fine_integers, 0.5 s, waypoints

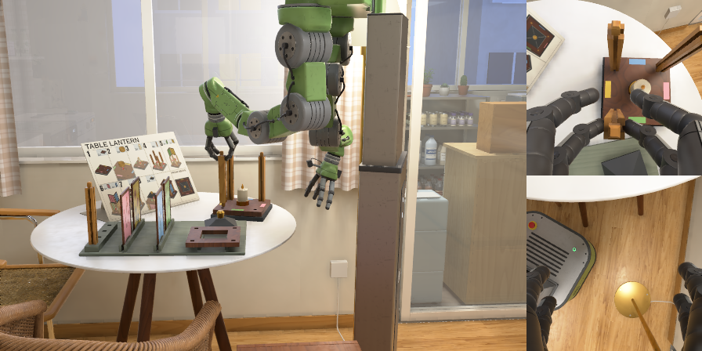R 158 -364 767, 30 18 -94, 52 -86 0, 126, tips 18 -74 147, 18 74 147, -18 74 147, -18 -74 147. L 459 -171 959, 6 -44 -90, -99 -12 -1, 31, tips 18 23 147, 18 -23 147, -18 -16 147, -18 17 146. Base. Camera -265 1619 1295, 30 -93 -21, -95 -30 0
15791,-36362,76703,-28947,-8073,-5170,12610,1842,-7386,14666,1842,7366,14673,-1842,7368,14672,-1842,-7370,14671,45937,-17118,95857,20955,-18625,4908,3066,1842,2335,14675,1842,-2331,14667,-1842,-1616,14716,-1842,1728,14643,0,0,0

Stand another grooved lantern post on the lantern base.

15786,-36365,76699,-28967,-8061,-5166,12610,1842,-7381,14669,1842,7362,14674,-1842,7362,14675,-1842,-7362,14674,45967,-17012,93846,21008,-18629,4943,3060,1842,2352,14677,1842,-2371,14673,-1842,-910,14480,-1842,995,14384,-5,-4,0
